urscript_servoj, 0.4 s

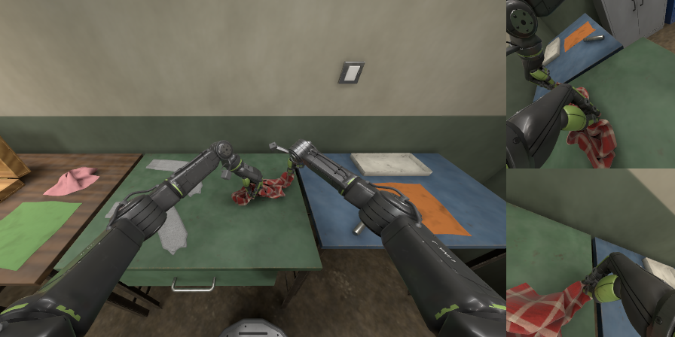R joints 67 19 -65 57 34 -67 62, 692 -173 882, 2 8 -100, 93 -37 -1, 0, tips 15 38 125, 24 48 125, 5 47 125, -10 42 56, -22 42 51. L joints 64 11 -57 56 84 -75 -50, 556 3 887, -8 0 -100, -9 100 1, 0, tips 17 -41 125, 25 -50 126, 7 -51 125, -10 -43 56, -22 -42 51. Torso joints 435. Base. Head 0 41. Camera 109 -1 1412, 75 0 -66, 0 -100 0
servoj([1.1690, 0.3329, -1.1392, 0.9893, 0.5882, -1.1763, 1.0764]) # right
rq_move(255) # right
set_thumb([0.015, 0.038, 0.125]) # right
set_index([0.024, 0.048, 0.125]) # right
set_middle([0.005, 0.047, 0.125]) # right
set_ring([-0.010, 0.042, 0.056]) # right
set_little([-0.022, 0.042, 0.051]) # right
servoj([1.1153, 0.1980, -0.9989, 0.9837, 1.4740, -1.3134, -0.8766]) # left
rq_move(255) # left
set_thumb([0.017, -0.041, 0.125]) # left
set_index([0.025, -0.050, 0.126]) # left
set_middle([0.007, -0.051, 0.125]) # left
set_ring([-0.010, -0.043, 0.056]) # left
set_little([-0.022, -0.042, 0.051]) # left
set_torso([0.435])
set_base([0.000, 0.000, 0.0000])
set_head([-0.0002, 0.7152])

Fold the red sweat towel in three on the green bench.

servoj([1.1720, 0.3348, -1.1371, 0.9951, 0.5905, -1.1841, 1.0741]) # right
rq_move(254) # right
set_thumb([0.017, 0.056, 0.119]) # right
set_index([0.021, 0.040, 0.122]) # right
set_middle([0.006, 0.041, 0.122]) # right
set_ring([-0.010, 0.043, 0.056]) # right
set_little([-0.021, 0.041, 0.052]) # right
servoj([1.1203, 0.1972, -0.9965, 0.9846, 1.4756, -1.3196, -0.8728]) # left
set_thumb([0.017, -0.061, 0.118]) # left
set_index([0.022, -0.042, 0.123]) # left
set_middle([0.006, -0.044, 0.122]) # left
set_base([0.000, 0.000, -0.0001])
